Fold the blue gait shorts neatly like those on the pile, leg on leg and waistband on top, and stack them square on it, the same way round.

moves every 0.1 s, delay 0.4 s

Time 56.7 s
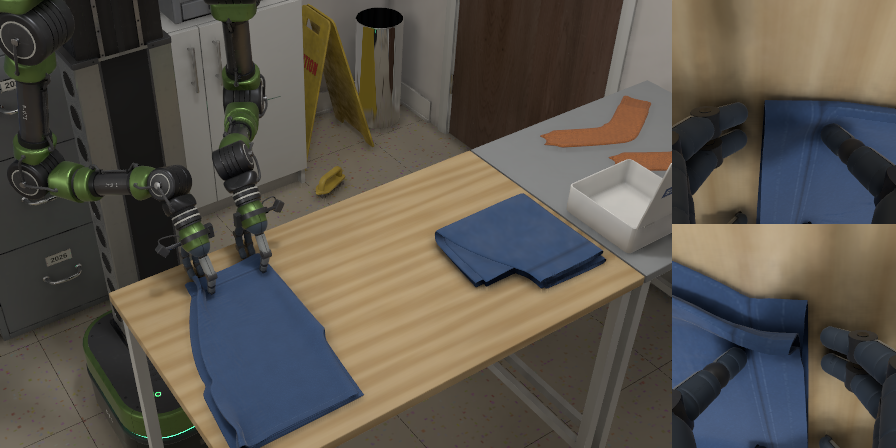C539 R427842629509599495446509583056t500463645i512535646m488536647e332800675 L454842647501599490554491416055t500537645i512465646m488464646e443799752

R503503496i500500501m500495500 Lt500495500i500500501m500505500
R502503496498500499500t500505500m500495500 L502503497499500499500t500495500m500505500
R502503496t500505500m500495500 L503504497498500499500t500495500m500505500
R502503496498500498500i500499500m500495500 L503504496t500494500i500501500m500505500
R502504496t500505500i500499500m500495500 L503504496498500499500t500494500i500501500m500505500
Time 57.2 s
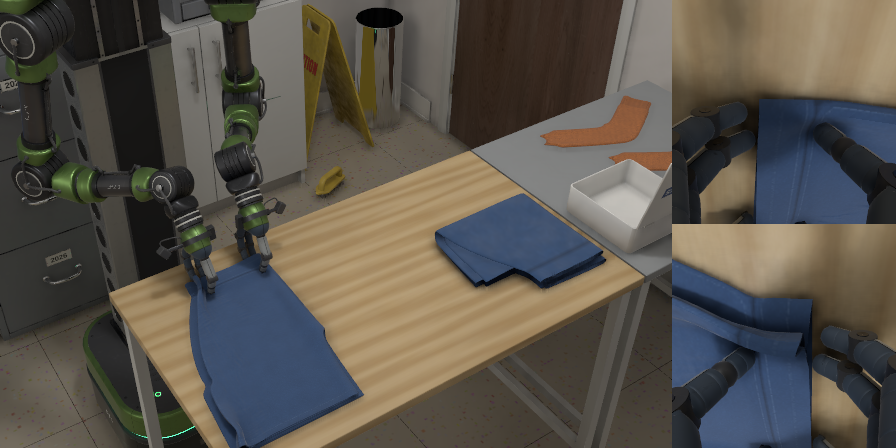C539 R427842628507600498446506584045t500470645i512536646m488528647e334800674 L455842646499600492554494416046t500531646i512464646m488472646e443800750

R502504496498500498500t500505500i500499500m500495500 L503504496498500499500t500494500i500501500m500505500
R503504495498500498500t500505500i500499500m500495500 L503504496497500499500t500494499i500500501m500505500
R503504495497500498500t500505500i500499501m500494500 L503504497497500499500t500494500i500501501m500505500
R503504495497500497500t500505500i500499501m500494500 L502504497497500498500t500494500i500501501m500505500
R502504496496500497500t500505500i500499501m500493499 L502505497496499498500t500495500i500501501m500505500
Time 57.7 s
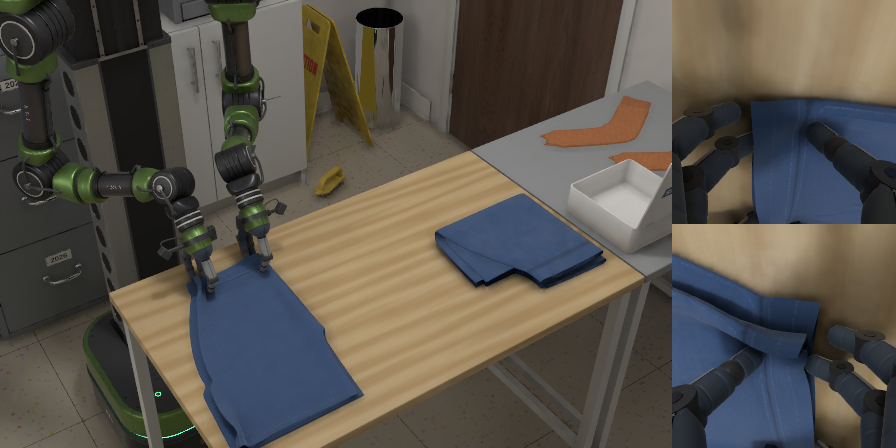C539 R428842627508600496446507584039t500476645i512541646m488522647e335800674 L456842644500600491554492416039t500525646i512459646m488478647e443800749

R502504496496500497500t500505500i500498501m500493499 L503505496496500498500t500494500i500501501m500505500
R502505496495500496500t500505500i500498501m500493499 L503505496495500498500t500493499m500505500
R503505496494500495500t500505500i500498501m500493499 L503506496494500497500t500493499i500502501m500505500
Rt500506500m500493500 L502506497494499497500t500493499i500502501m500506499
R502506497496500497500t500506500i500497502 Lt500494500m500506500
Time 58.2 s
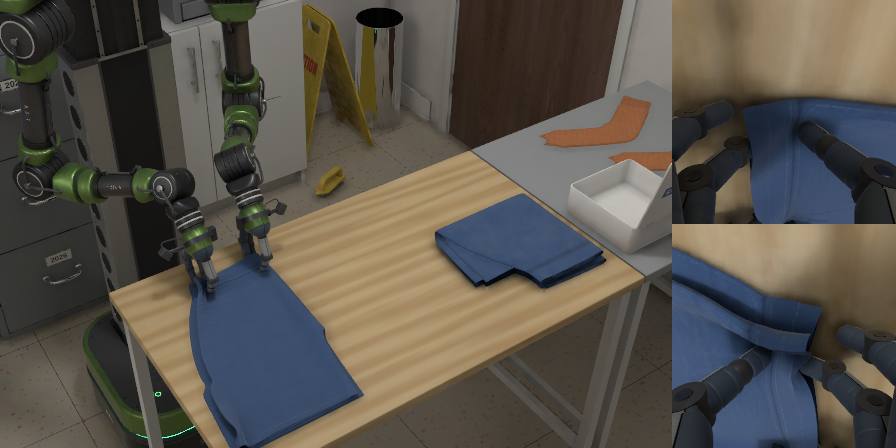C539 R429842626510599494446511583033t500482646i512547645m488517647e335800674 L456842643502599489554489417032t500518646i512454646m488485647e443800749

Rt500506500m500493499 Lt500494500i500503502m500506500
Rt500506500m500492499 L501507498497500499500t500494500m500506500
Rt500506500i500496502m500492499 Lt500493499m500507499
Rt500507499i500496502m500492499 Lt500493499m500508499
Rt500505499m500496498 Lt500493497i500507502m500506497
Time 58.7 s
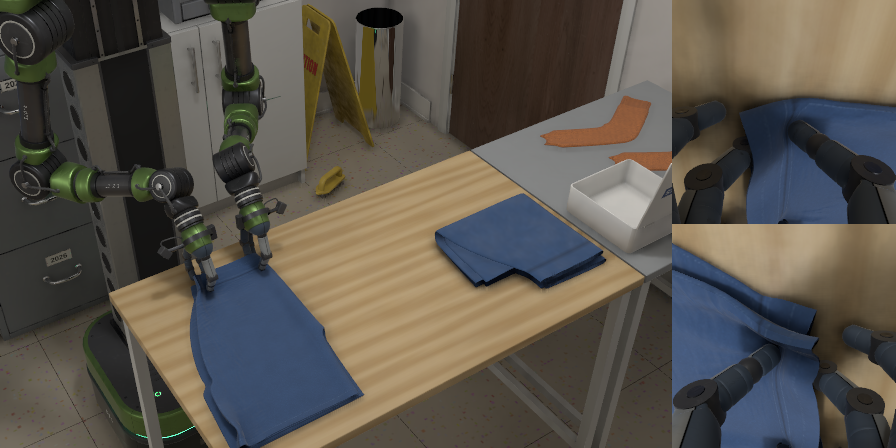C539 R429841625512599489446516583025t500489646i512551645m488512648e333800674 L457841642505599484554484417024t500511646i512449645m488490647e443799751

Rt500512494i500487502m500487495 Lt500484491i500516501m500514493
Rt500520488i500479501m500480490 Lt500475485i500525500m500521489
Rt500526483i500472499m500474487 Lt500474484i500527500m500523488
L502507499
Rt500522486 Lt500477486i500512499m500526487
Rt500522487i500492500m500471486 Lt500478487m500528487
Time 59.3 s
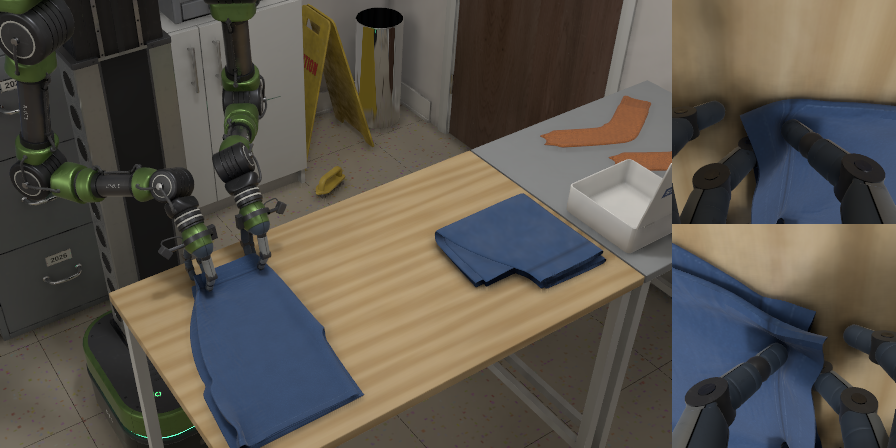C539 R429841625512599489446516583019t500495646i512552645m488510649e333800674 L457841642505599484554484417018t500506646i512449645m488493648e443799751

Ri500495500m500470486 Lt500478487i500505499
hold
Ri500496499 Li500504499
hold
Ri500497499
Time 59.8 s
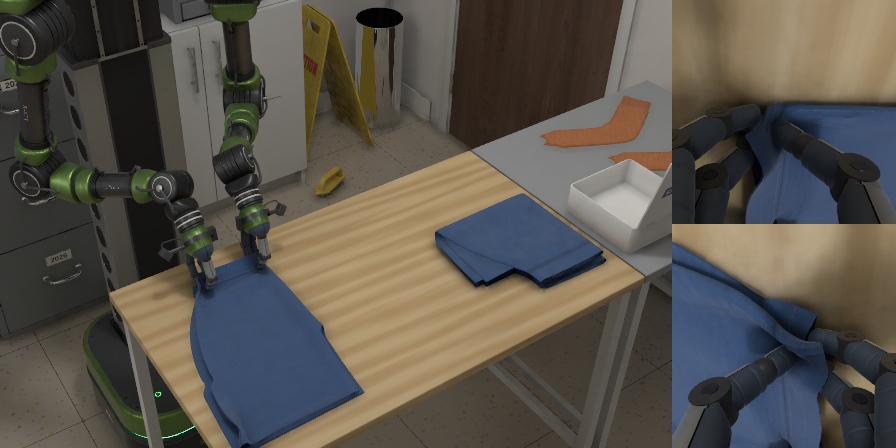C539 R430842625514598488446518583000t500501643i512526644m488511649e332800675 L457842642505598482554482418000t500499643i512475644m488491648e443799752

hold
R499503499 L501504501
R499502499 L501503501
R499501499 L501502501
R499500499 L501501501
R499499499 L501500501
hold
Rm500468485 L501500501
R499499500
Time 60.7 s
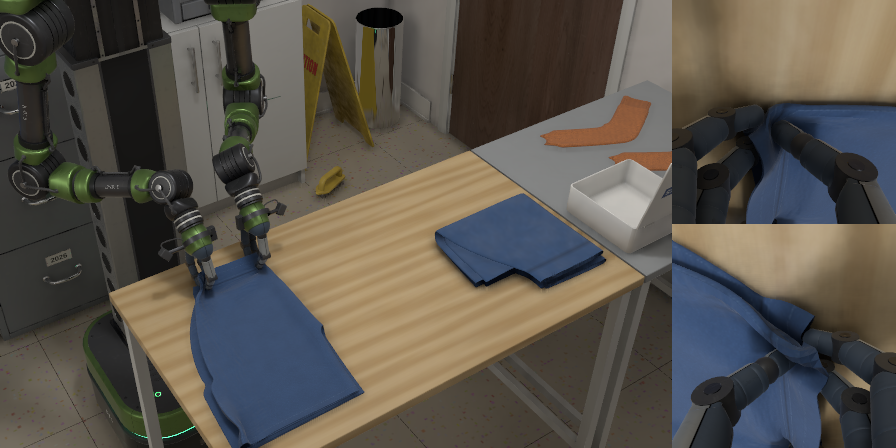C539 R430842624515598488446518582000t500502643i512522644m488511649e332800675 L457842642505598481554481418000t500499644i512477644m488491649e443799752

hold
R499499500
L501500501
R499499500
R499497500 L500498501
R499496500 L500497502
R499493499 L500493502
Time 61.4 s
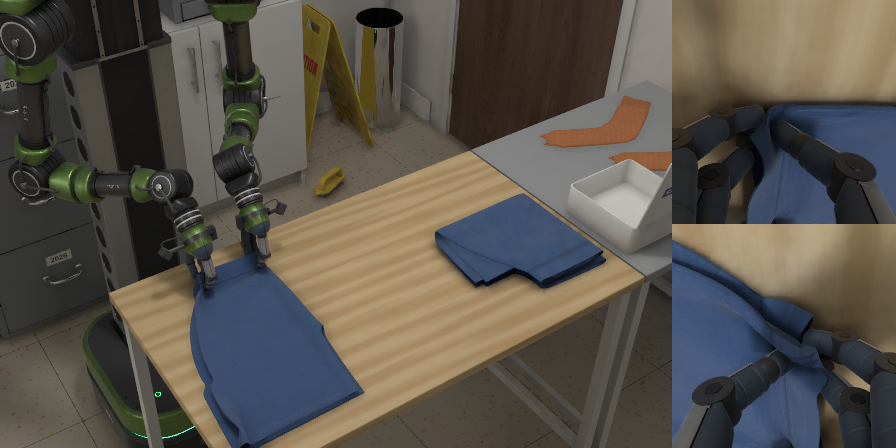C539 R430842624514598488446518582000t500502643i512522644m488512650e332800675 L457841642505598482554482418000t500498643i512478644m488491649e443799752

R499489500 L501490502
R499485500 L501485501
R499482500 L501482501
R499480500 L500480501
R498480500 L500480502
R498483500 L500483502i500502500
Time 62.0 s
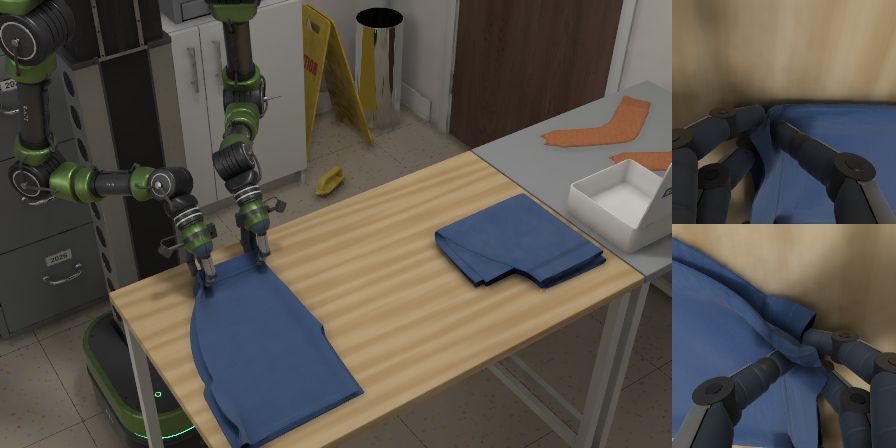C539 R430840624514598488447518583000t500502643i512522644m488511650e332800675 L457840642505598482554482418000t500497643i512478644m488491649e443799752

R499487500 L500487501
R499492500 L501492501
hold
Ri500498500
Li500502499
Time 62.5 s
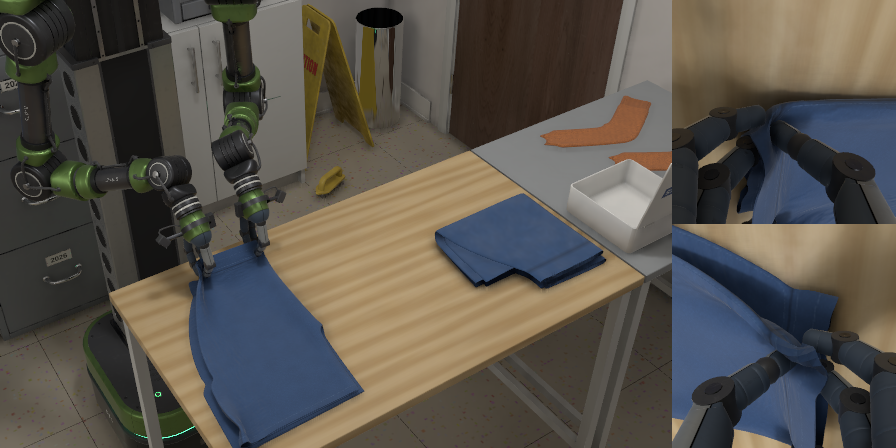C539 R430832624514598488446518583000t500502643i512522644m488511650e333800674 L457832642505598482554482418000t500497643i512479644m488491650e443799751

hold
Ri500498499
Rt500519488m500470485
R499501500499501499500t500503496i500503501m500485492
R499503499t500478502i500512502m500510497
R499505499499501499500t500459503i500517503m500526497
R499505500498500498500t500459503m500528498
R500505501498500498500m500523499
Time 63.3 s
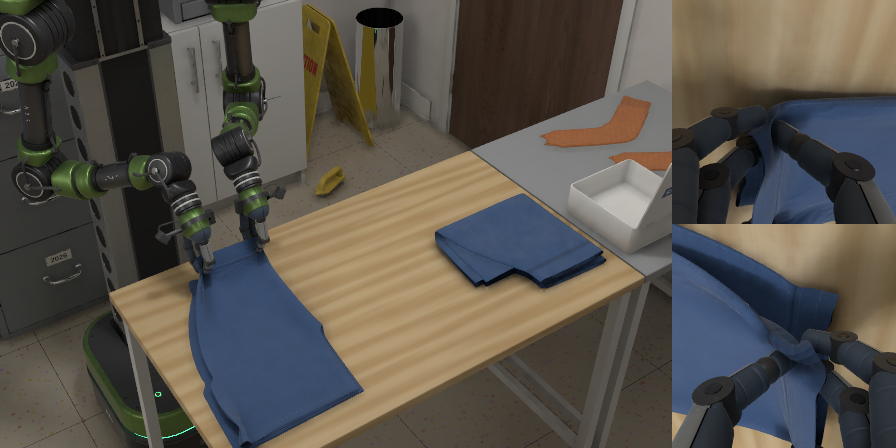C539 R430831624514598488447518583000t500502643i512521644m488511650e334800674 L457831642505598482554482418000t500497643i512479644m488491650e443800750

R500505501497500498500t500489499m500510499 L499499501
R499505502497500498500t500498499
R499505502497500497500
R498504503497500497500
R498503503497501496500
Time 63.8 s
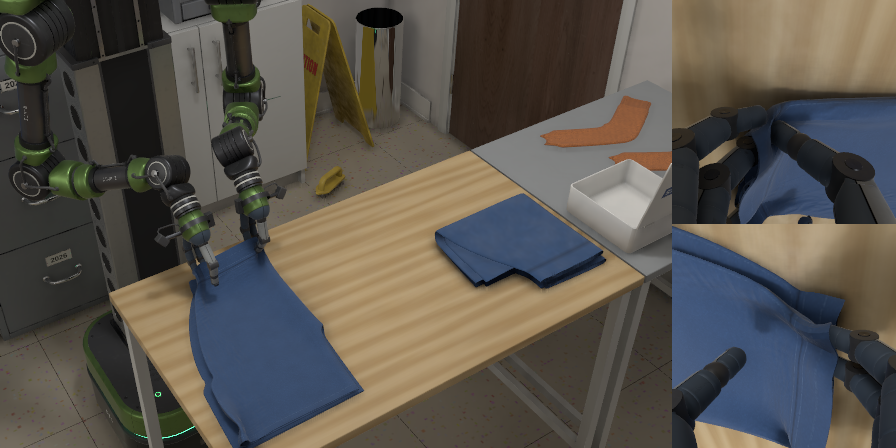C539 R430833624516598485448521583060t500460646i512538647m488538647e332800674 L457831642506598482554482418000t500496643i512479644m488491649e443800750

R497503505496501497500
R497502506496500496500
R497501508495500496500
R496500509495501496500
R495500511494501496500
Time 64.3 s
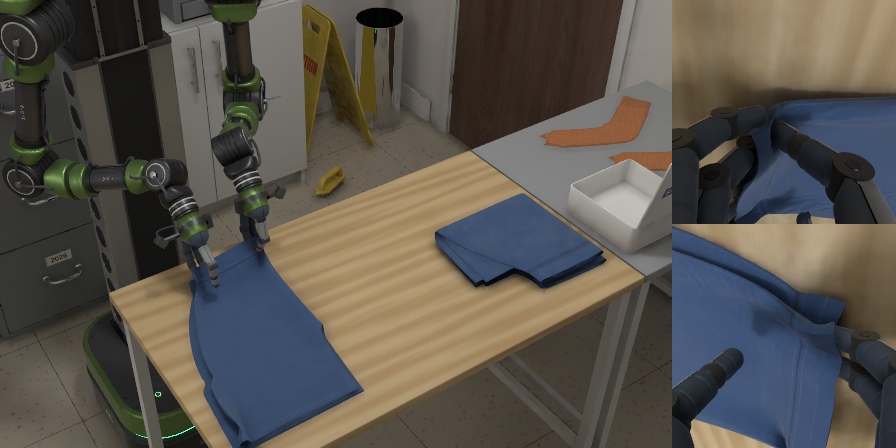C539 R430834624520596481449527582062t500460645i512538647m488539647e329799675 L457830642506598482554482418000t500496643i512479644m488491649e443800750

R495499511494501495500
R496499511494500495500
R497499511494500495500
R498499510495500496500
R499500510495501496500
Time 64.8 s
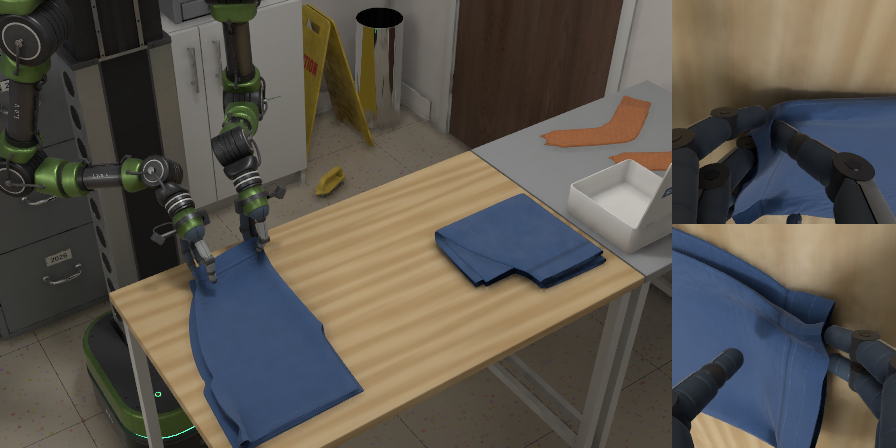C539 R428835628525593474452535580062t500460645i512538647m488539647e323797674 L457830642506598482554482418000t500496643i512479644m488491649e443800750

R501500511496501496500
R502501512496501496500
R503501512496500496500
R504501512496500497500
R505501512496500497500
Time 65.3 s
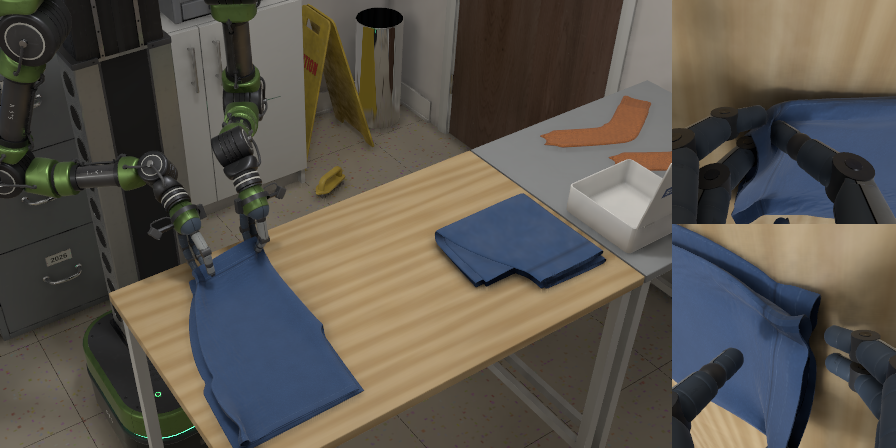C539 R428834631531589467455545577062t500460645i512538647m488539647e317796671 L457830642506598482554482418000t500496643i512479644m488491649e443800750

R507500513496500497500
R507501512497500497500
R507500510497500497500
R504500507
R502500504
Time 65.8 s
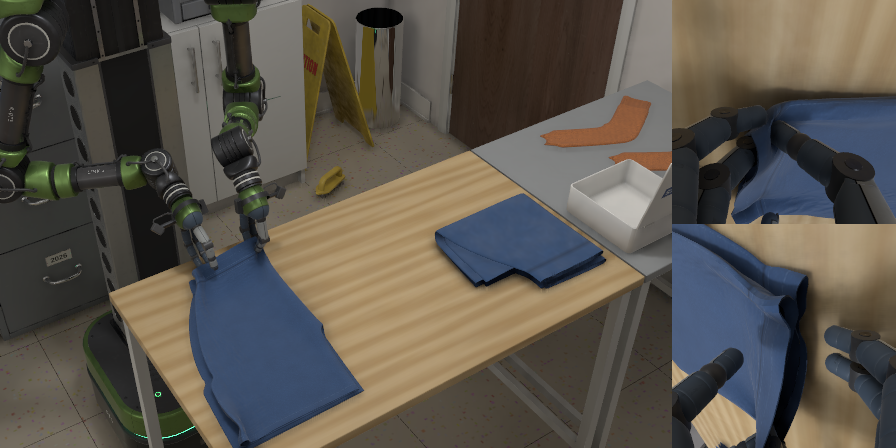C539 R429835636535585461457551575062t500460645i512538647m488539647e316795666 L457830642506598482554482418000t500496643i512479644m488491649e443800750

hold
hold
R502499500t500495501i500505500m500505500 L500498501
R503499500500501499500t500488501i500512500m500511500 L500497501
R505498499500501498500t500489500 L500496501
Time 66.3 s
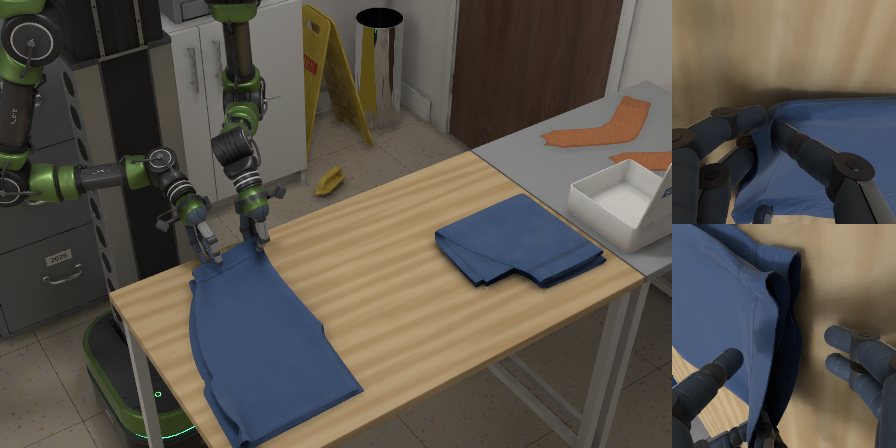C539 R431835639538583459459555573062t500460645i512538647m488539647e318796663 L457830642506598482554482418000t500496643i512479644m488491649e443800750

R506498500500501497500 L500495500
R507498500499500496500 L500494500
R508498501499500496500t500499500 L500493500
R508498501499500496500 L500492500
R508498501499500495500 L500492500
R508500501499500495500 L500492500
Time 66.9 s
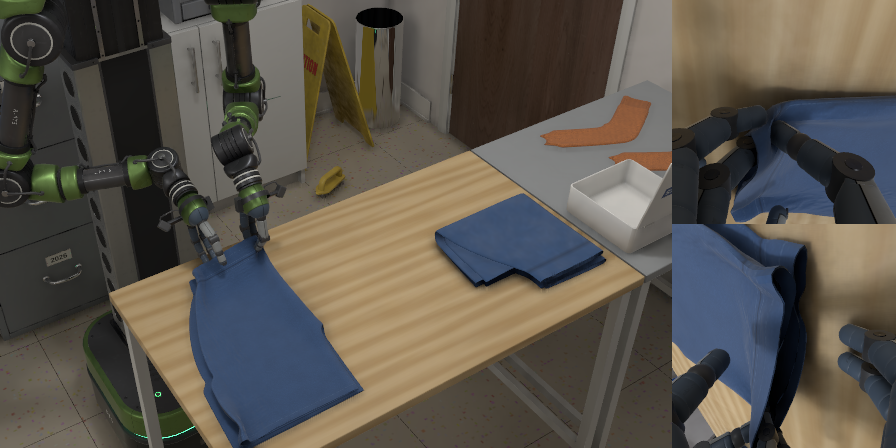C539 R433835639539582458461556573084t500449645i512550647m488549647e319796663 L457829642506598482554482418000t500496643i512479644m488491649e443800750

R507500502499501495500 L500492500
R507500503499501495500 L500492500
R506500504499501496500 L500493500
R506501504499500496500 L500493501
R505500503499500496500 L500494501
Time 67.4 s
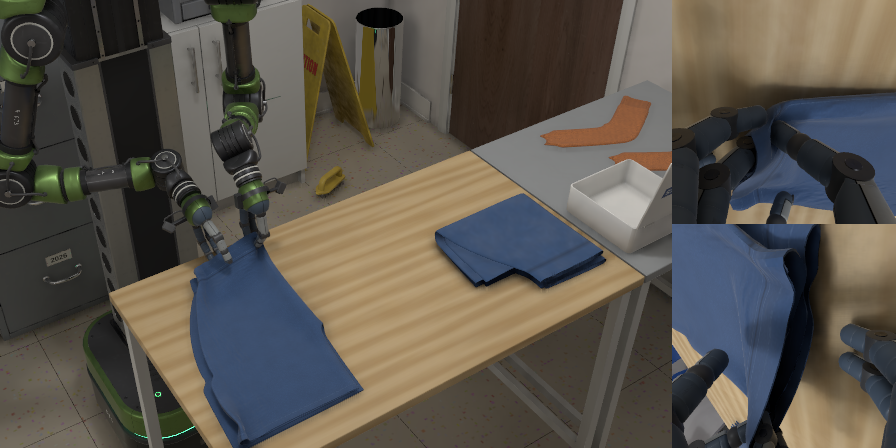C539 R437834639544579457465559572085t500448645i512550647m488550647e321797663 L457826641506598482554482418000t500496643i512479644m488491649e443800749

R504500503 L500494501
R503500502499501498500
R502500502 L500497500
R501500501500500499500
hold
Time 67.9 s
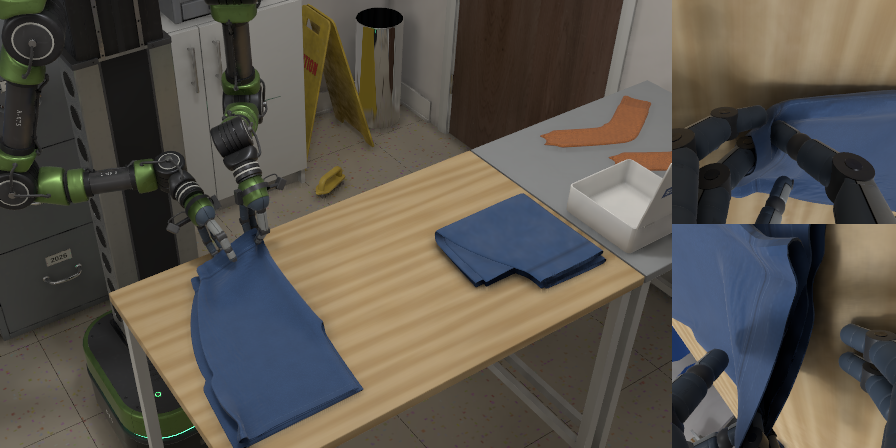C539 R439834640548575456469562572085t500448645i512550647m488550647e322797663 L458824641506598482554482418000t500496643i512479644m488491649e443800747

L499499501
hold
hold
R502500497
R504500494
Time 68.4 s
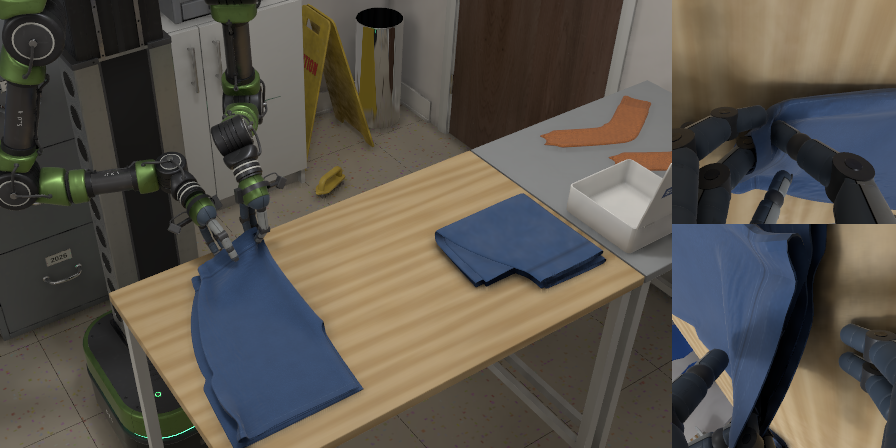C539 R440834640550575455470563572085t500448645i512550647m488550647e323798663 L458823641506598482554482418000t500496643i512479644m488491649e443800747

R506500491
R507499490
R507499489
R507499489
R507499489
R507500490
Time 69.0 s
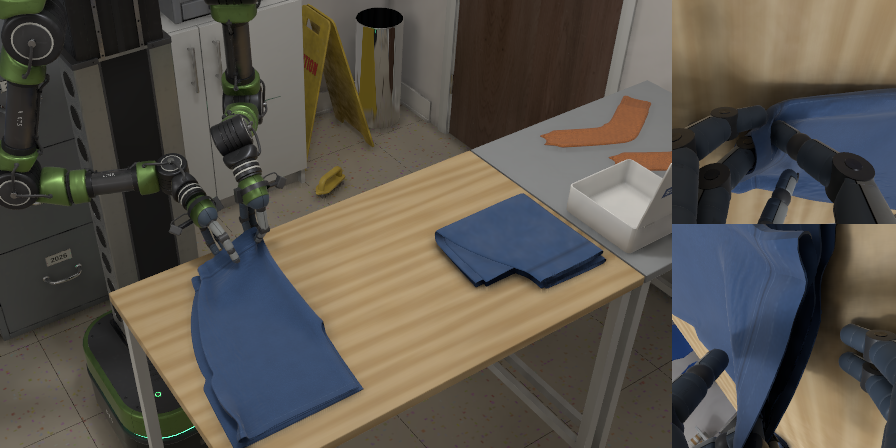C539 R441835639550575456470563572085t500448645i512550647m488550647e323798664 L458823641506598482554482418000t500496643i512479644m488491649e443800747

R506500490
R506500490
R505499491
R505499492
R504499492
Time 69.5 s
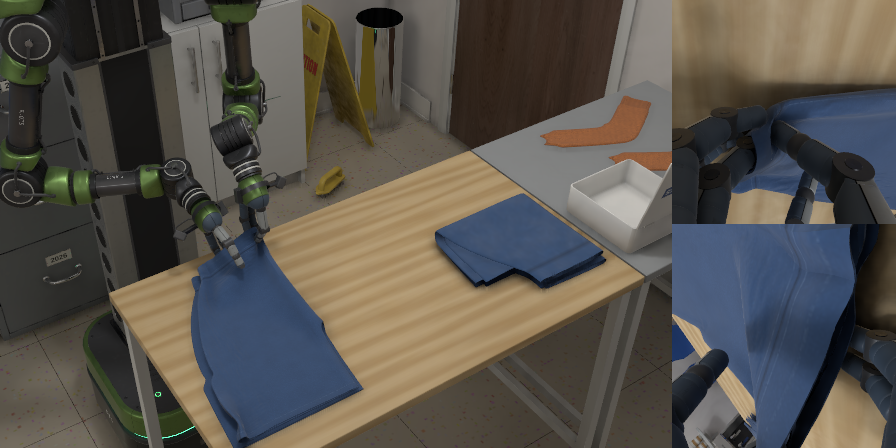C539 R445834634550575456470563572085t500448645i512550647m488550647e326799666 L458823641506598482554482418000t500496643i512479644m488491649e443800747

R504499493
R502499493 L500500501
R500500494499500501500 L500501501
R497500493498500502500 L499502501
R494500492497500504500 L499504501
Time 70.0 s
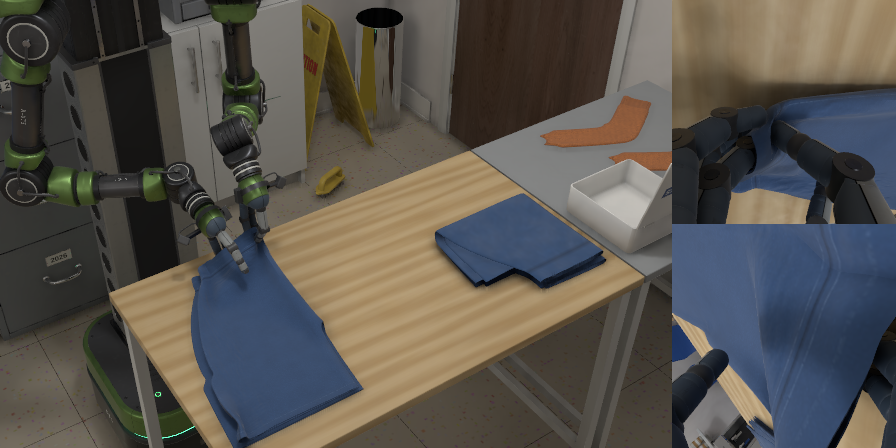C539 R447835630550575456470563572085t500448645i512550647m488550647e328799668 L458823641506598482554482418000t500496643i512479644m488491649e443800747

R492499491497501504500 L499505501
R491499492497500504500 L499507501
R491499493498500503500 L499508502
R490500493498500503500i500500499 L499509502
R490500494498500503500 L499509502
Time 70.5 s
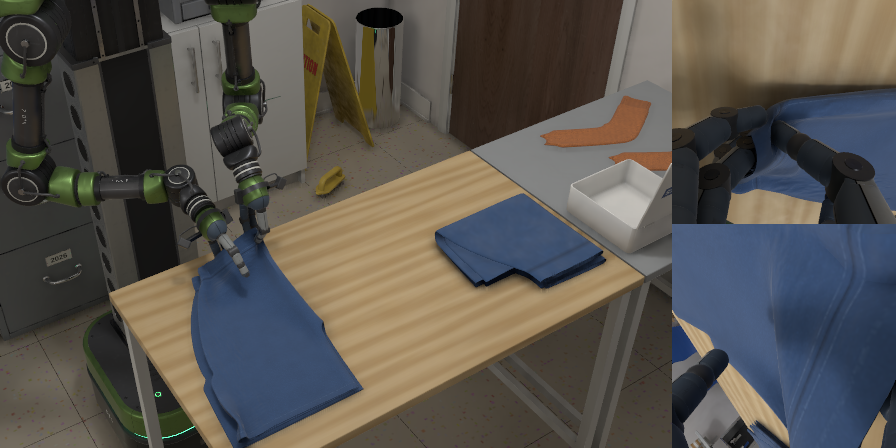C539 R447835627548575454469563571085t500448645i512550647m488550647e328799669 L458824641506598482554482418000t500496643i512479644m488491649e443800747

R490499494498500503500 L499510501
R490499494498500503500i500501500 L500510501
R490499493498500503500 L500510501
R489500493498500503500 L500508501
R490500493498500503500 L499508501
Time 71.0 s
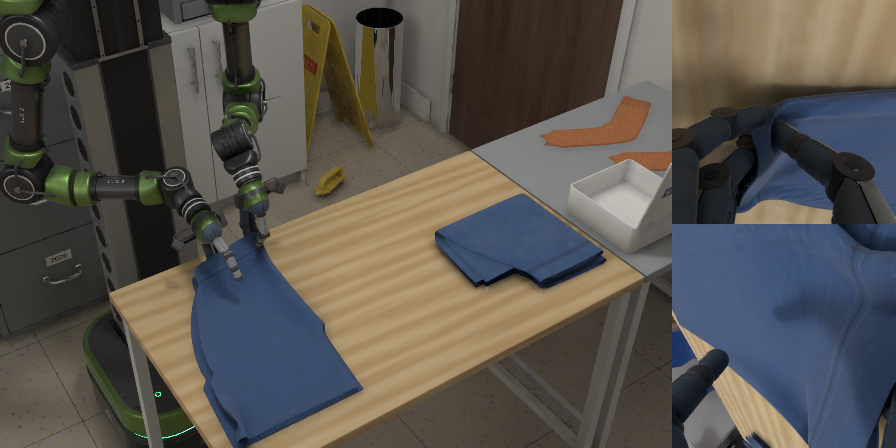C539 R443835623544576452466564569085t500448645i512550646m488550647e327799670 L457827642506598482554482418000t500496643i512479644m488491649e443800749

R490500494498500502500 L499507501
R490499494498500502500i500499500 L499506501
R490499494498500502500 L499505501
R491500494
R493500496
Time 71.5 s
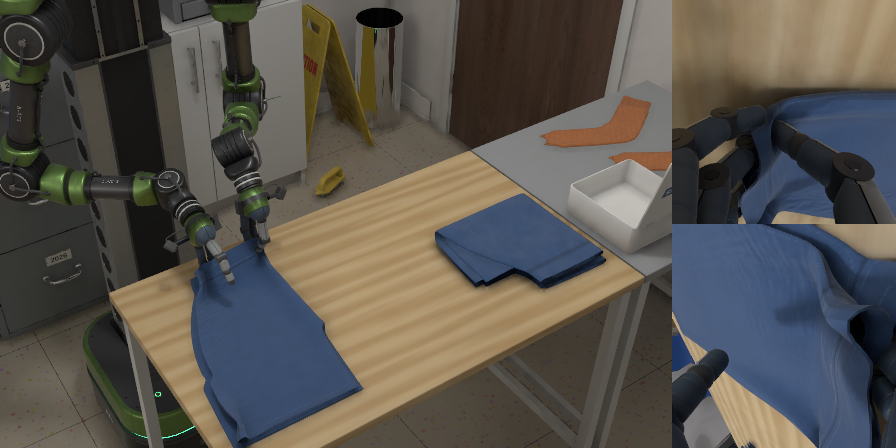C539 R439835620541576450463564567085t500448645i512551646m488550647e324798671 L457831642506598482554482418000t500496643i512479644m488491649e443800750

hold
hold
hold
hold
R500500501500500501500t500505500i500494500m500495500
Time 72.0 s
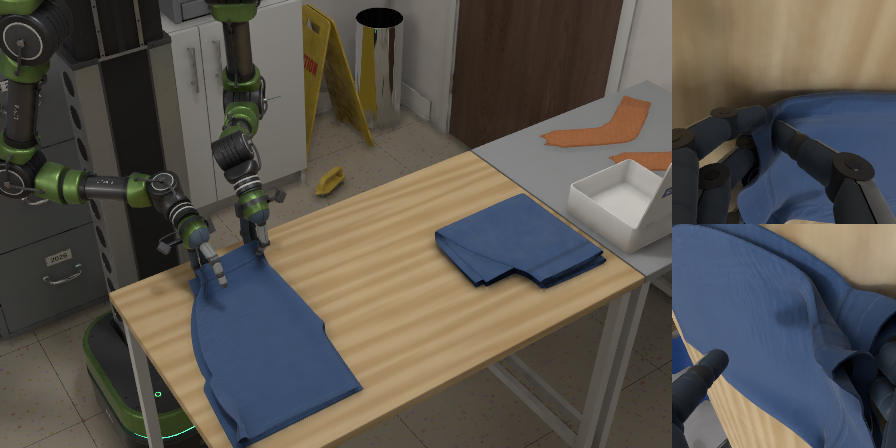C539 R435835618539576448461564566085t500448645i512551646m488550647e322797673 L457833642506598482554482418000t500496643i512479644m488491649e443799751

R499501502
R499501503501500501500t500505500i500494500m500495500
R498502503t500505500i500494500m500495500
R498501503502500501500t500505500i500495500m500495500
R498502503t500505500i500495500m500495500
R499501502502500501500t500505500i500495500m500495500
R499501502t500505500i500495500m500495500
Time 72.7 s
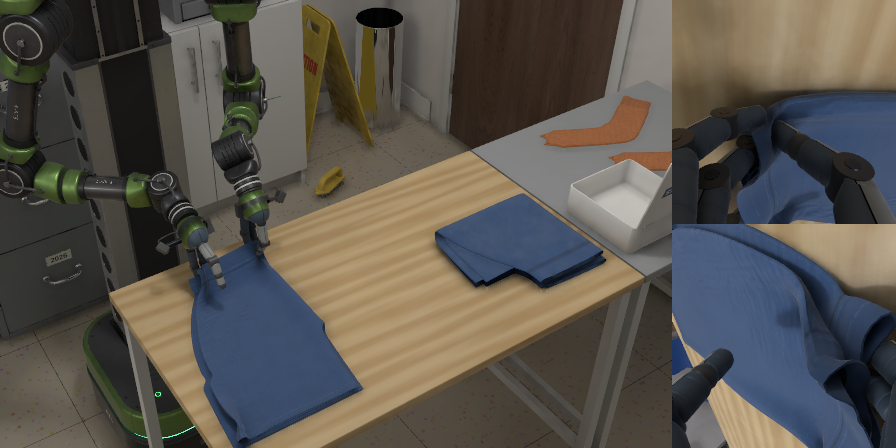C539 R434835618538577448461564566076t500453645i512546646m488546647e321797673 L457833642506598482554482418000t500496643i512479644m488491649e443799751

R499501502501500501500t500505500i500495500m500495500
R498501503501500501500t500505500i500495500m500495500
R498501503501500501500t500505500i500495500m500495500
R498501503501500501500t500505500i500495500m500495500
R498501503501500501500t500505500i500495500m500495500
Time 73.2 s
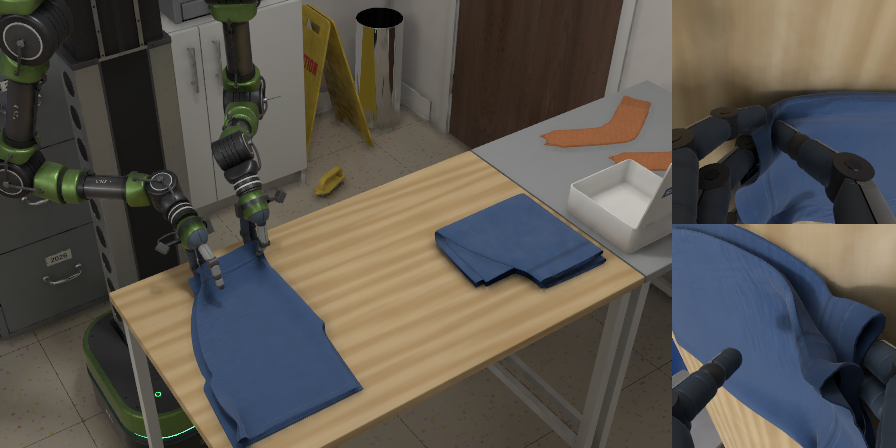C539 R434836619537578450460562568063t500460645i512539646m488540647e321797673 L457833642506598482554482418000t500496643i512479644m488491649e443799751

R498501503502500501500t500505500i500495500m500495500
R498501503t500505500i500495500m500495500
R498501503502500501500t500505500i500495500m500495500
R498502503t500505500i500495500m500495500
R498501503501500501500t500505500i500495500m500494500
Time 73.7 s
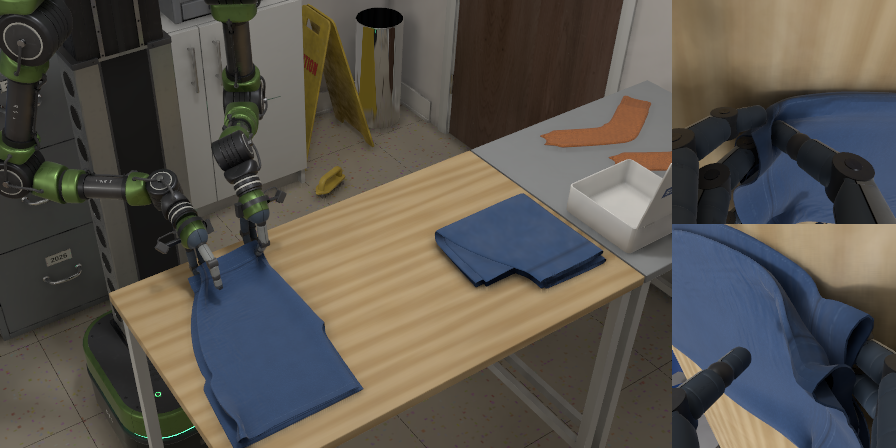C539 R433836620536580451459560568050t500467646i512533646m488534647e321797672 L457833642506598482554482418000t500496643i512479644m488491649e443799751

R498501503501500501500t500505500i500495500m500494500
R498501503t500505500i500495500m500494500
R499501503501500501500t500505500i500495500m500494500
R499501503502500501500t500505500i500495500m500494500
R498501503t500505500i500495500m500494500
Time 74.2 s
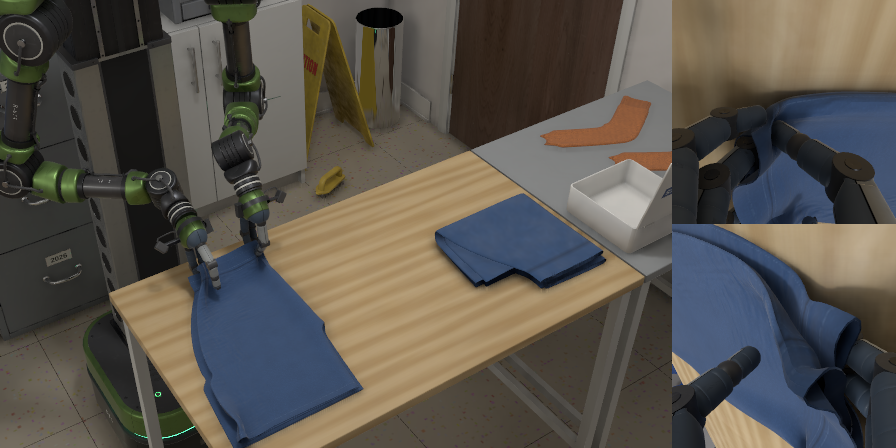C539 R433837621535581453459558570036t500474646i512526647m488527647e321797672 L457833642506598482554482418000t500496643i512479644m488491649e443799751

R498501503t500505500i500495500m500494500
R498501503501499501500t500505500i500495500m500494500
R498501503t500505500i500495500m500494499
R498501503502500501500t500505500i500495500m500493499
Rt500505500i500495500m500494500
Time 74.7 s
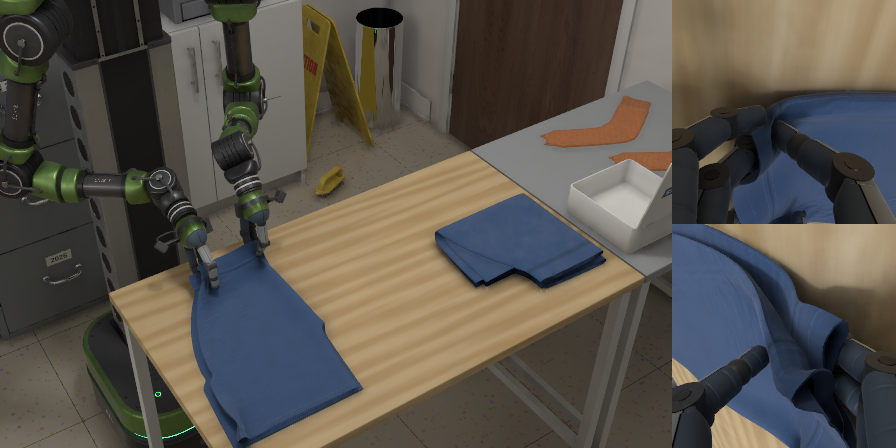C539 R432838622534582455458556571021t500481646i512519647m488519647e321797672 L457833642506598482554482418000t500496643i512479644m488491649e443799751

R499500502502500501500t500505500i500495500m500495500
Rt500505500i500495500m500494500
R499499501t500506500i500494500m500493500
Rt500507499i500494499m500493499
Rt500503499i500493499m500492499
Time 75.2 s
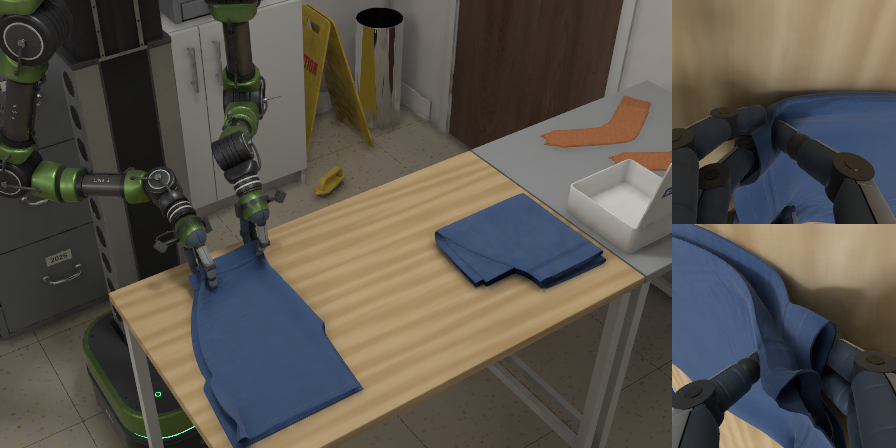C539 R431838623533584457457554572007t500488646i512513647m488511647e320797672 L457833642506598482554482418000t500496643i512479644m488491649e443799751

Ri500492499m500495498
hold
Rt500506497i500496498m500494497
Rt500516493i500490495m500487495
Rt500524488i500484491m500480491
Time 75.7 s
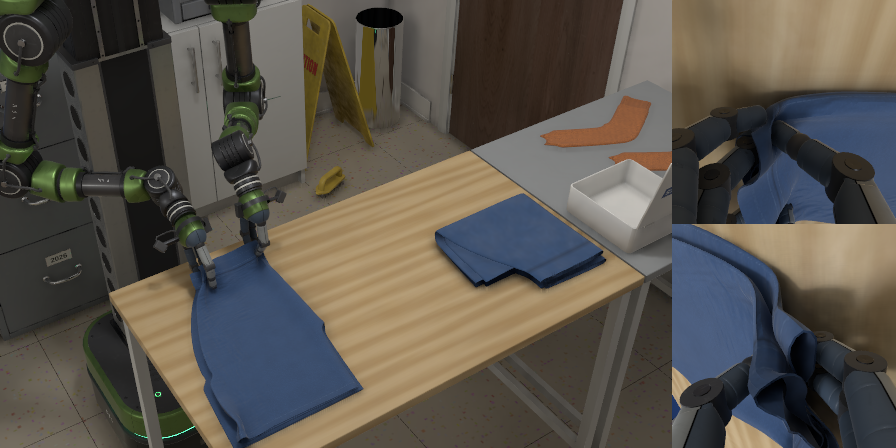C539 R431838623533584458456553572002t500490647i512508648m488508649e320797672 L457833642506598482554482418000t500496643i512479644m488491649e443799751

Rt500530483i500478488m500476487
hold
hold
R499496500501500501500 L500497500
R499493500 L500495500
R499489500502500501500 L501492500
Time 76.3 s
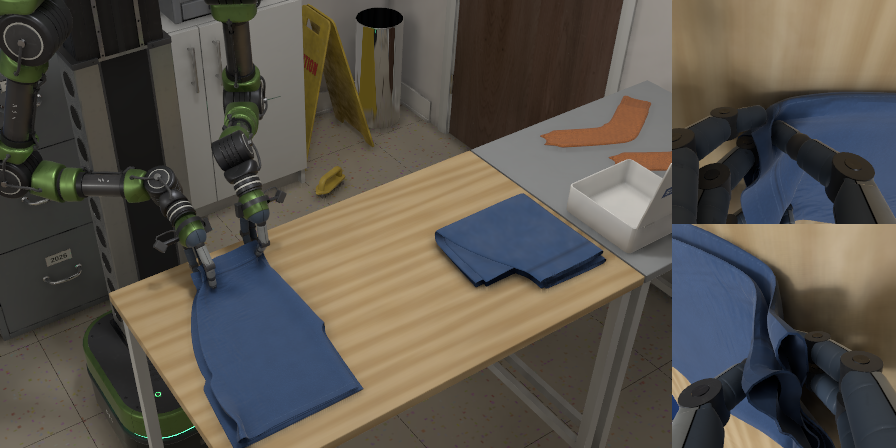C539 R431838623533584458456553572000t500491647i512507648m488506648e320797672 L457833642506598482554482418000t500496643i512479644m488491649e443799751

R499487499502500502500 L501490500
R500484499503500502500 L501488499
R500482498503500502500 L501486499499499500500
R500481498503500502500 L502485498
R500479498503500502500 L502483498
R500478497504500503500 L502482497499500499500
